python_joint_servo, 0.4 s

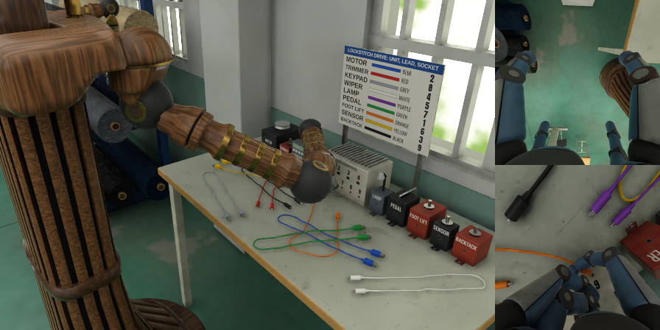R joints 53 65 -96 99 48 -76 53, 761 -262 826, 34 -2 -94, 94 -5 34, 0, tips 0 33 125, 9 -2 163, 0 -30 67, -9 -2 163. L joints 107 95 -76 115 101 -100 142, 400 650 1161, 0 0 -100, 67 -74 0, 195, tips 0 110 179, 110 0 179, 0 -110 179, -110 0 179. Torso joints 339. Base. Camera -351 -1149 1640, 57 69 -45, 77 -64 -2
right.servo_j([0.925, 1.126, -1.670, 1.723, 0.843, -1.324, 0.916])
right.gripper.move(0.000)
right.move_thumb(0.000, 0.033, 0.125)
right.move_index(0.009, -0.002, 0.163)
right.move_middle(0.000, -0.030, 0.067)
right.move_ring(-0.009, -0.002, 0.163)
left.servo_j([1.866, 1.657, -1.330, 2.010, 1.756, -1.745, 2.478])
left.gripper.move(0.195)
left.move_thumb(0.000, 0.110, 0.179)
left.move_index(0.110, 0.000, 0.179)
left.move_middle(0.000, -0.110, 0.179)
left.move_ring(-0.110, 0.000, 0.179)
torso.move(0.339)
base.move(0.000, 0.000, 0.000)

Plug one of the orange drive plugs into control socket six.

right.servo_j([0.905, 1.143, -1.666, 1.695, 0.861, -1.314, 0.909])
right.move_thumb(0.000, 0.035, 0.122)
right.move_index(-0.004, -0.001, 0.153)
right.move_middle(0.001, 0.008, 0.026)
right.move_ring(0.004, -0.001, 0.153)
left.servo_j([1.866, 1.659, -1.328, 2.009, 1.759, -1.746, 2.478])
torso.move(0.338)
